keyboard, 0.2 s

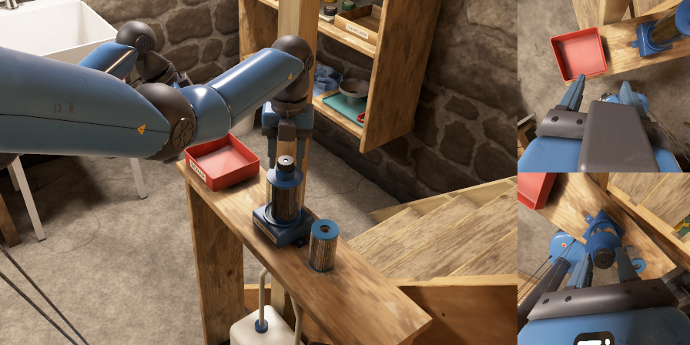R 55 594 776, 0 100 -1, 100 0 -9, 43. L -143 592 902, 41 91 8, 19 0 -98, 66. Base. Camera 781, 0 63 78, 100 0 0

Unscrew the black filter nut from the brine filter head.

R> r1 x40
